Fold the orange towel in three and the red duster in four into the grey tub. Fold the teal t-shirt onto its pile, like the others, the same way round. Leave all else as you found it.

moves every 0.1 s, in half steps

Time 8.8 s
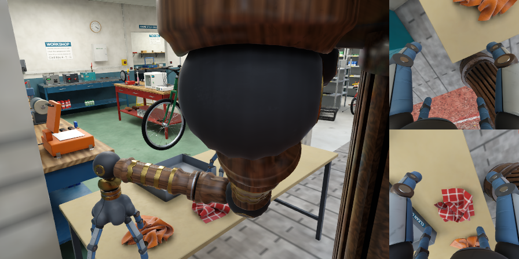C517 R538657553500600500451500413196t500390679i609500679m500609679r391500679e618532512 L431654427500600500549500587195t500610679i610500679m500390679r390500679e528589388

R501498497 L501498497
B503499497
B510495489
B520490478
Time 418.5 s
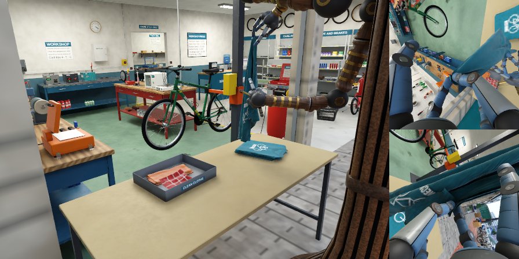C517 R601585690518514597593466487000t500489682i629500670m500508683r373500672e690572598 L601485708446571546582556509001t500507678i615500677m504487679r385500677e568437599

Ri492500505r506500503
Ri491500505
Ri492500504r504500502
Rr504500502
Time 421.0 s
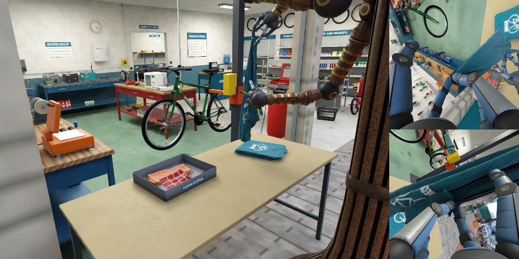C517 R601585690518513597593466488000t500489682i615500677m500508683r385500677e692565626 L601486708446571546582556509001t500507678i615500677m504487679r385500677e568437599

Re486480540
hold
hold
hold
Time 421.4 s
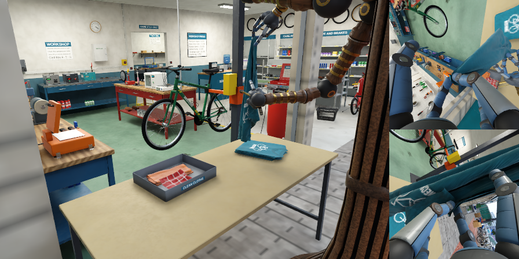C517 R601585690518514597593466487000t500489682i615500677m500508683r385500677e691563631 L601486708446571546582556509001t500507678i615500677m504487679r385500677e568437599

hold
hold
hold
R504496498501494502500 L495498494500502500500
R505494497501488502500e531514482 L489498492498506501500
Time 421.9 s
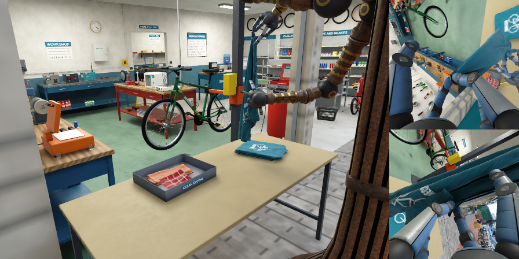C517 R601584690515514598594467490000t500489682i615500677m500508683r385500677e693564631 L600486708447571546582557508001t500507678i615500677m504487679r385500677e567437599

R508492498503482501500e547522468 L487496486498508501500
R509490496503478501500e556520473 L485496483500508500500
R510488497503478501500 L481496485501508502500
R509488500503478501500 L481498485499510503500e475496481
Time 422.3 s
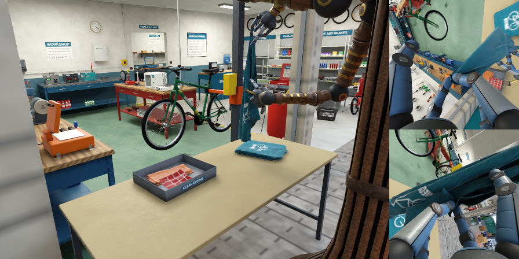C517 R602582690499513599594467505000t500489682i615500677m500508683r385500677e705568625 L597485705449570550582558502001t500507678i615500677m504487679r385500677e562437595

R510488502503476501500 L480498486498510501500e475494481
R510488502503474501500 L479498484498510501500
R510488502503474501500 L479500484498510501500
R510488502503474501500 L480500481498510501500
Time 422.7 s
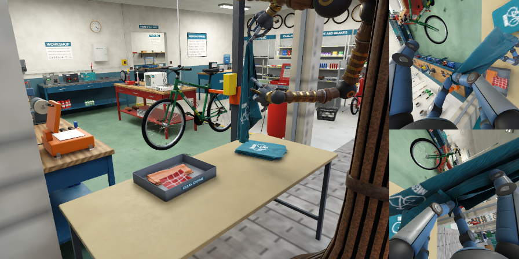C517 R604580691479511597592468523000t500490682i615500677m500508683r385500677e720565632 L592486703453571552581558495001t500507678i615500677m504487679r385500677e555436590

R510486502503474501500 L478498477500510500500
R512484501503474501500 L478498477500510500500
R511484499503474501500 L477496476498510501500e471498472
R510484502503474501500 L478496477499510503500e472496471
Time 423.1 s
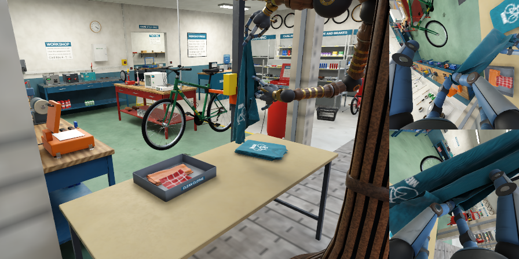C517 R605577692460509591586468540000t500490682i615500677m500508683r385500677e734557643 L587485699457571556580559488001t500507678i615500677m504487679r385500677e548436584

R510484502503474501500 L478498477499510503500e472500471
R510486502501474502500 L477500476498510501500e470504470
R511484504501474502500 L477498476498510501500e469504468
R511482504504474498500 L476500474498512501500e472506469
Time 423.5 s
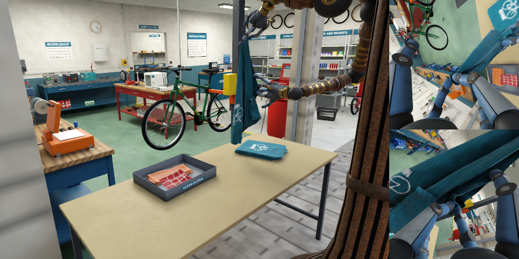C517 R607574693443507582576468556000t500490682i615500677m500508683r385500677e745546654 L582486695460571558578560481001t500507678i615500677m504487679r385500677e542435577

R510482502504476494500 L476500474498514501500e469506464
R510482502503476492500 L477500471498514501500e468508462
R511482504503474492500t500536474 L476500469499514503500e470506461
R511482504502474490500 L476502469499514503500e469508460
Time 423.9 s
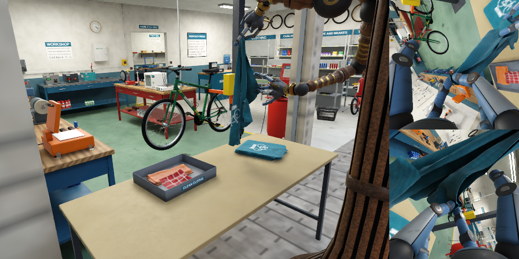C517 R609571693429509570562463569000t500490682i615500677m500508683r385500677e755533663 L577486690466571562574561472001t500507678i615500677m503487679r385500677e535436568

R511482504502476490500 L478502469498514501500e471508459
R511480504504476489500 L478504469498514501500e471512459
R511480504504474489500 L475504468498516501500e472510456
R511478504502474490500 L475506463498516501500e473508453
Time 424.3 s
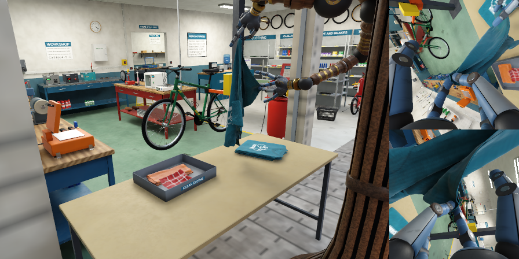C517 R611567694418514556545457578000t500490682i615500677m500508683r385500677e762516672 L572488684473572564570561462001t500507678i615500677m503487679r385500677e528437558

R510478502502476490500 L474506461499514503500
R510476502505476491500 L476506460499514503500
R511474504505476491500 L476508460498516501500
R511474504502476490500 L476508460498516501500e477512449
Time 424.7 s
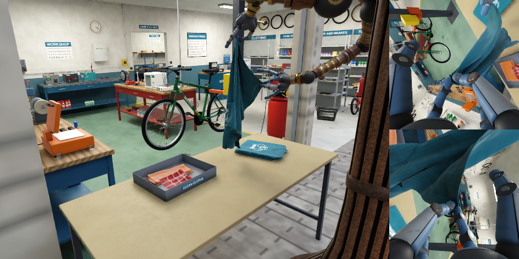C517 R613562695411519541528452583000t500490682i615500677m500508683r385500677e767501677 L567490676479572566564561454001t500507678i615500677m503487679r385500677e522440546

R510472502501476488500 L474508457496518502500e476510443
R511470499498476487500 L473510453497522504500e477512435
R511466499496478487500 L474512446497524504500e476518429
R511462499494480487500 L474514442496526502500e479518426
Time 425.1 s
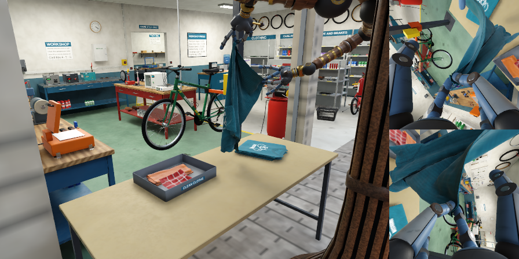C517 R615556696407529524508452588000t500490682i615500677m500508683r385500677e770484680 L562493666489573567553562442001t500507678i615500677m502487679r385500677e516442531

R510460497496480487500 L475514439496526502500e482516422
R511460495496478487500 L475516436497526504500e485520425
R511458495496478487500 L480516436497526504500e489518427
R513458494496480487500 L483516439496526502500
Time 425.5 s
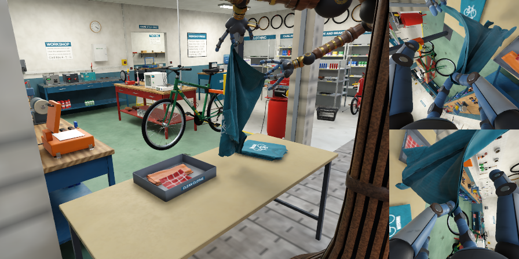C517 R618548694408539509490456589000t500490682i615500677m500508683r385500677e773470680 L557497653500574567539562432001t500507678i615500677m502487679r385500677e513445513

R512458492496480487500 L485516443496526502500
R512456488493482486500 L486514444496526502500
R512454488493484486500e505464497 L489512445495526504500
R512452483495484485500e504466498 L493512445495526504500
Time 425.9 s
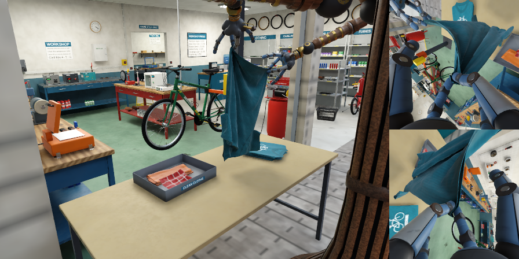C517 R621539692413549495473462589000t500490682i615500677m500508683r385500677e775460679 L555500641512576564523561424001t500508678i615500677m501487679r385500677e512450499

R514452482495484485500e497470499 L495512445496526502500
R515452481495484485500 L498512445496526502500
R515452477495482485500 L497514448497526504500e503526465
R514450480494484483500 L498512450497526504500e503524470
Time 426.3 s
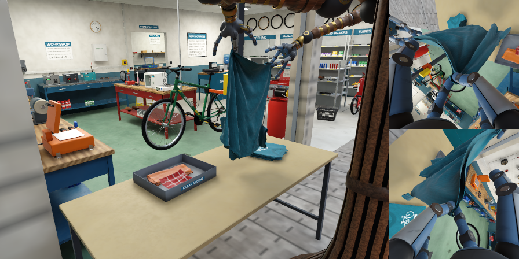C517 R625529687421559482458470586000t500490682i615500677m500508683r385500677e776451678 L554504630522578559506559420001t500508678i615500677m501487679r385500677e513455488

R514454480496486482500 L499516449495526503500e502530472
R513454476498486483500 L500516451495526503500e503524479
R512454474500486482500 L499516453497526504500
R514454473500486482500 L502516454497526504500
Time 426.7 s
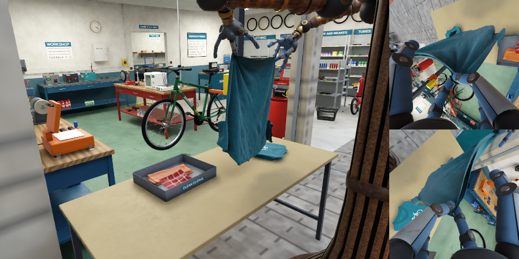C517 R628519683433570475446478581000t500490681i615500677m500508683r385500677e773438677 L555507620531579552488558419001t500508678i615500677m500487679r385500677e514461481

R514458473500486482500 L503516456495524503500
R512462474499488485500e482476504 L505514460495522503500
R509468478500490487500e486492507 L505512469497520504500
R510476484499492489500e487502509 L505508478499516503500
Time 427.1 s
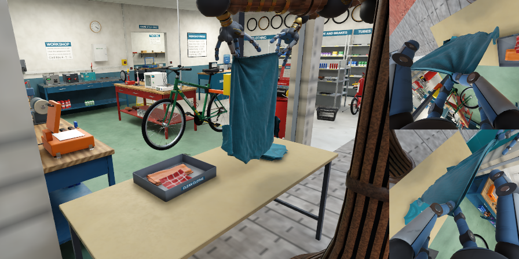C517 R630512677444577470438484577000t500490681i615500677m500508683r385500677e770430677 L555511612537581545474556421001t500508678i615500677m500487679r385500677e515465478

R508484489499496494500e488506508 L505506484498510501500
Re492506506
R503498496500498500500 L503500496498500501500
L501498497
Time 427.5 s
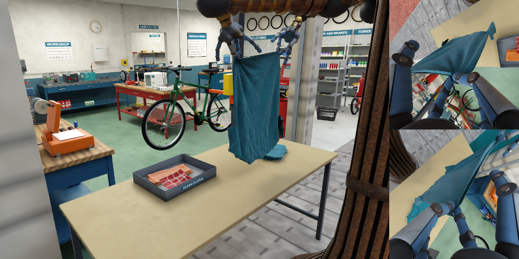C517 R631511677446578469436486575000t500490681i615500677m500508683r385500677e769430677 L556512611538582543471555421001t500508678i615500677m500487679r385500677e515466477

hold
hold
hold
hold
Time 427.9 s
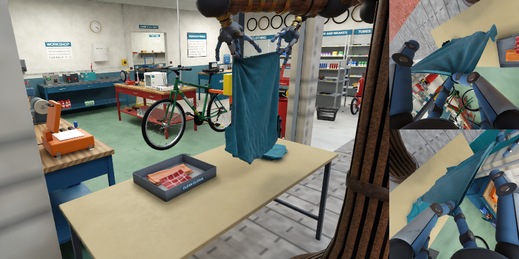C517 R631511677446578469436486575000t500490681i615500677m500508683r385500677e769430677 L556511611538582543471555421001t500508678i615500677m500487679r385500677e515466477

hold
hold
hold
hold
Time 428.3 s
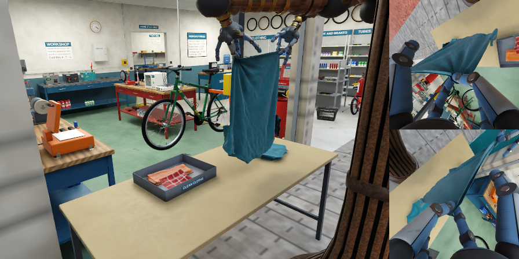C517 R631511677446578469436486575000t500490681i615500677m500508683r385500677e769430677 L556511611538582543471555421001t500508678i615500677m500487679r385500677e515466477

hold
hold
hold
hold
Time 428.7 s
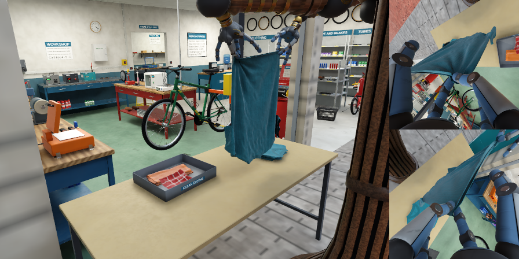C517 R631511677446578469436486575000t500490681i615500677m500508683r385500677e769430677 L555511611538582543471555421001t500508678i615500677m500487679r385500677e515466477

hold
hold
hold
hold
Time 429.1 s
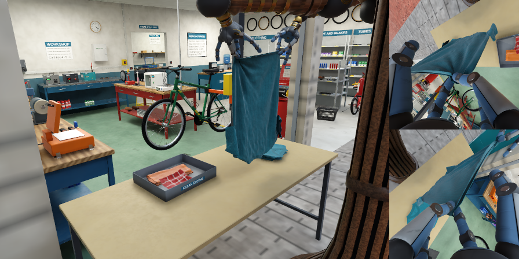C517 R631511677446578469436486575000t500490681i615500677m500508683r385500677e769430677 L556511611538582543471555421001t500508678i615500677m500487679r385500677e515466477

hold
hold
hold
hold
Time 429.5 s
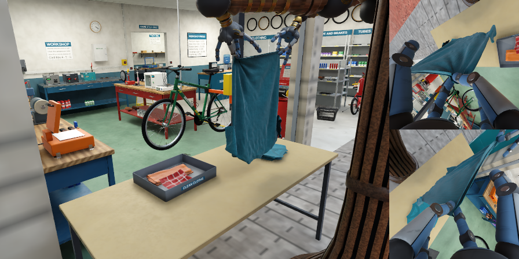C517 R631511677446578469436486575000t500490681i615500677m500508683r385500677e769430677 L556511611538582543471555421001t500508678i615500677m500487679r385500677e515466477

hold
hold
hold
hold
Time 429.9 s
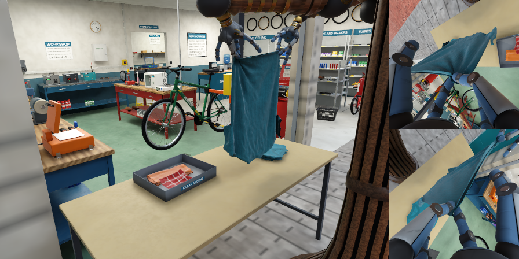C517 R631511677446578469436486575000t500490681i615500677m500508683r385500677e769430677 L556511611538582543471555421001t500508678i615500677m500487679r385500677e515466477

hold
hold
hold
hold
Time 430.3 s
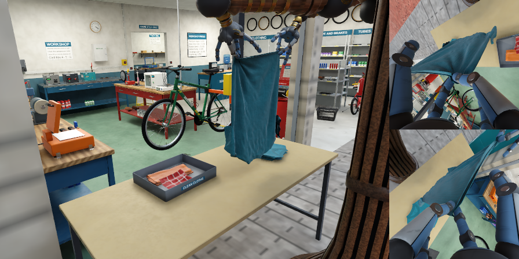C517 R631511677446578469436486575000t500490681i615500677m500508683r385500677e769430677 L556511611538582543471555421001t500508678i615500677m500487679r385500677e515466477

hold
hold
hold
hold
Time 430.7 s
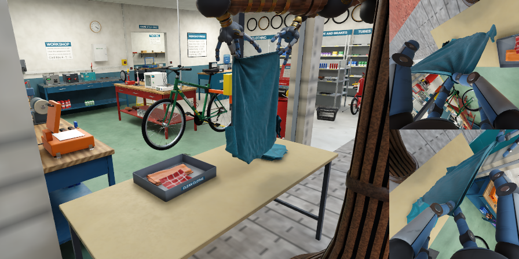C517 R631511677446578469436486575000t500490681i615500677m500508683r385500677e769430677 L556511611538582543471555421001t500508678i615500677m500487679r385500677e515466477

hold
hold
hold
hold
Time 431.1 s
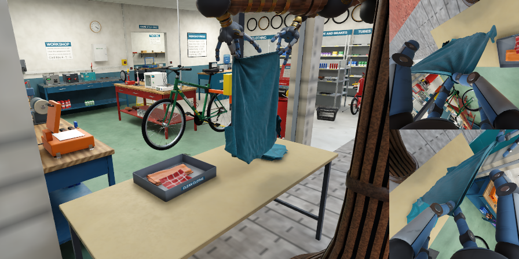C517 R631511677446578469436486575000t500490681i615500677m500508683r385500677e769430677 L556511611538582543471555421001t500508678i615500677m500487679r385500677e515466477

hold
hold
hold
hold
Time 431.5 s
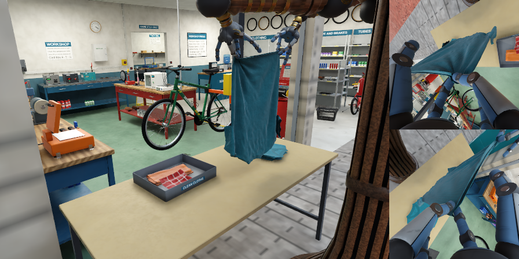C517 R631511677446578469436486575000t500490681i615500677m500508683r385500677e769430677 L556511611538582543471555421001t500508678i615500677m500487679r385500677e515466477

hold
hold
hold
hold
hold
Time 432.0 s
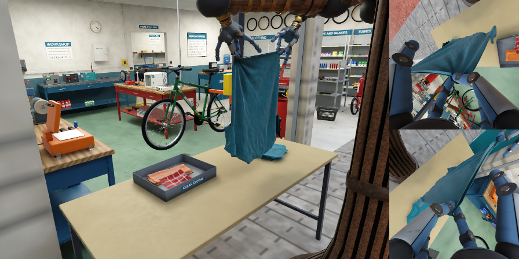C517 R631511677446578469436486575000t500490681i615500677m500508683r385500677e769430677 L556511611538582543471555421001t500508678i615500677m500487679r385500677e515466477

hold
hold
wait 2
Li497500500r505500501
Li482500506r518500506
